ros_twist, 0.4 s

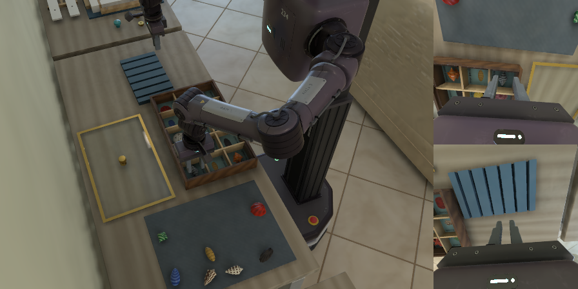R 410 -424 132, 0 0 -100, 0 -100 0, 16. L 457 145 92, 0 0 -100, 100 2 0, 32. Base. Camera 687 898 1198, -23 -57 -79, -93 37 0

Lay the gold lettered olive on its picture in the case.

right_twist: {linear: {x: 0.000, y: 0.001, z: 0.000}, angular: {x: 0.00, y: 0.00, z: 0.00}}
right_gripper: {position: 0.016}
left_twist: {linear: {x: 0.051, y: 0.264, z: 0.022}, angular: {x: 0.00, y: 0.00, z: 0.07}}
left_gripper: {position: 0.036}
cmd_vel: {linear: {x: 0.000, y: 0.000}, angular: {z: 0.000}}
